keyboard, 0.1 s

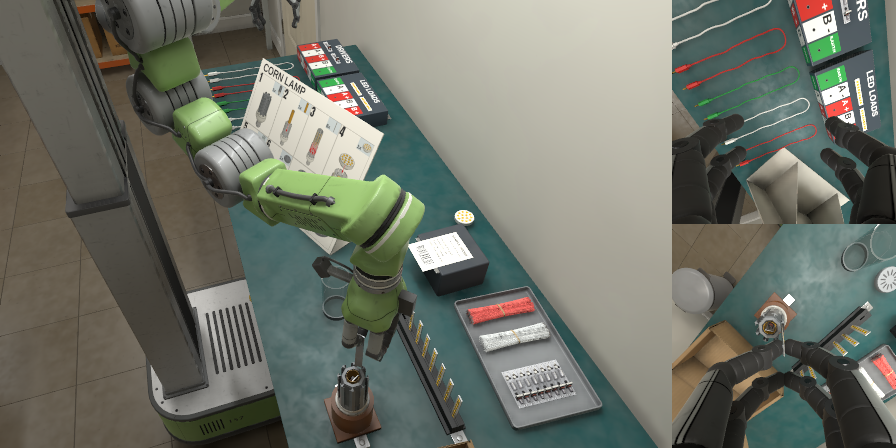R 46 647 389, -1 100 0, 45 0 89, 0, tips 18 -6 146, 18 6 147, -18 5 145, -18 -5 145. L -166 617 1378, 9 99 -4, 99 -10 -8, 80, tips 18 48 147, 18 -48 147, -18 -48 147, -18 48 147. Base. Camera 1656, -1 72 69, 100 1 0

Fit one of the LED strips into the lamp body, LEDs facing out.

R> f2
